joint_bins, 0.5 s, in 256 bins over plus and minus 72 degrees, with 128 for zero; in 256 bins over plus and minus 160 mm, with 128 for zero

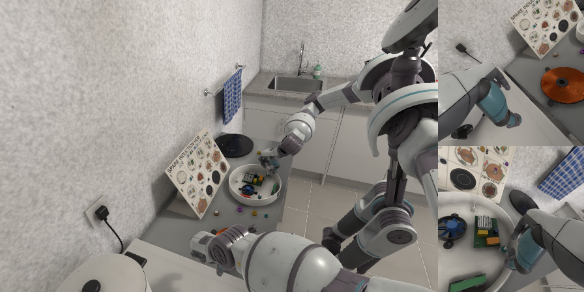R joints 54 46 -84 130 14 -106 112, 452 -151 849, -2 -3 -100, 83 -56 0, 13, tips 24 35 133, 26 81 135, 8 54 92. L joints 28 93 -44 115 71 -27 14, 521 500 954, 1 0 -100, -95 31 -1, 50, tips 21 -10 153, 21 -106 155, 8 -54 93. Torso joints 550. Base. Camera 301 879 1702, 33 -76 -56, -93 -37 -4

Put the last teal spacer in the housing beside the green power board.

132 125 121 129 124 136 117 29 128 127 128 128 129 128 128 128 128 128 128 128 128 128 128 128 106 128 128 128 128 128 128 128 128 128 128 128 128 128
